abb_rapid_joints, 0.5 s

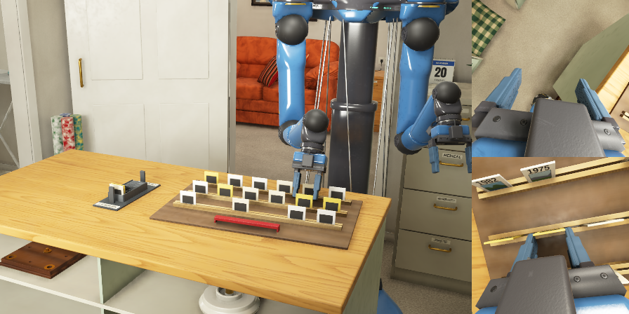R joints -25 6 111 -11 -94 23, 515 -59 52, 43 -1 -90, -2 -100 0, 50. L joints 21 -5 142 0 -109 0, 411 343 147, 45 17 -88, 36 -93 0, 94. Torso joints 698. Base. Camera 1997 205 629, -91 -30 -30, -31 95 1
T_ROB_R: MoveAbsJ [-25.2,6.0,111.4,-11.1,-94.1,23.0], vmax, fine, tool0;
T_ROB_R: g_MoveTo 49.5;
T_ROB_L: MoveAbsJ [21.2,-4.6,142.4,0.2,-109.4,-0.1], vmax, fine, tool0;
T_ROB_L: g_MoveTo 94.0;
Set_torso [698.2];
Set_base [0.0,0.0,0.0];

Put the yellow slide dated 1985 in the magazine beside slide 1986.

T_ROB_R: MoveAbsJ [-25.1,6.6,112.5,-11.1,-95.7,22.6], vmax, fine, tool0;
T_ROB_R: g_MoveTo 44.3;
Set_base [0.2,-0.1,0.0];
